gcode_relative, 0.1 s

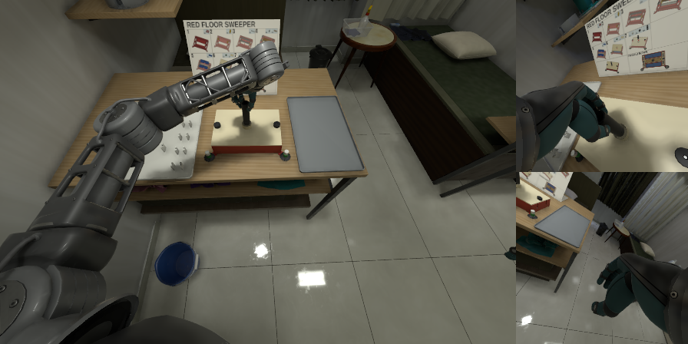R 451 -409 1076, 0 0 -100, 95 30 0, 36, tips 15 21 124, 24 72 126, 6 72 125, -10 41 66. L 644 321 1005, 0 0 -100, -25 -97 0, 19, tips 15 -31 123, 24 -65 125, 6 -64 124, -10 -40 64. Base. Head 29 61. Camera 217 31 1443, 42 23 -88, 49 -87 0

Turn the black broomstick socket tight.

T1 G91 G1 X0.0 Y0.0 Z0.0 A0.0 B0.0 C0.0 S36.2
T2 G91 G1 X-0.3 Y0.2 Z0.1 A0.0 B0.0 C-4.5 S4.1
T2 M100 (index) 0.0 1.0 -0.6
T2 M100 (middle) 0.3 1.1 -0.2
T2 M100 (ring) 0.0 0.0 -1.1
